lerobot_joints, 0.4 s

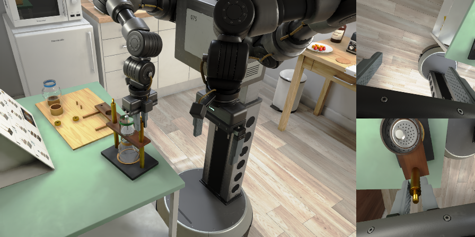R joints 109 -13 -112 89 -64 19 -84, 455 73 211, 0 0 -100, -99 -12 0, 17. L joints -31 136 32 105 -70 34 137, 472 431 380, 0 0 -100, 0 -100 0, 110. Torso joints 767. Base. Camera 881 794 820, -52 -64 -57, -79 61 5
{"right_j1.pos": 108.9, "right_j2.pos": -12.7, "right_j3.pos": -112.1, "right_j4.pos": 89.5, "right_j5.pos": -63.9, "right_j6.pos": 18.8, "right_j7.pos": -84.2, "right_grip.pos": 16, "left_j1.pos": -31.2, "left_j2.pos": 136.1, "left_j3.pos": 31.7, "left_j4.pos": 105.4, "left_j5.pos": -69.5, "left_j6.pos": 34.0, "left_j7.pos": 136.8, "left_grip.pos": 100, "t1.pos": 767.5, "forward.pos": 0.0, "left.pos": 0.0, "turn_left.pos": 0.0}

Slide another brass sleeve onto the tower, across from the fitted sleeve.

{"right_j1.pos": 108.9, "right_j2.pos": -12.7, "right_j3.pos": -112.1, "right_j4.pos": 89.6, "right_j5.pos": -63.9, "right_j6.pos": 18.7, "right_j7.pos": -84.1, "right_grip.pos": 30, "left_j1.pos": -31.2, "left_j2.pos": 136.1, "left_j3.pos": 31.7, "left_j4.pos": 105.5, "left_j5.pos": -69.6, "left_j6.pos": 34.1, "left_j7.pos": 136.8, "left_grip.pos": 100, "t1.pos": 767.3, "forward.pos": 0.0, "left.pos": 0.0, "turn_left.pos": 0.0}
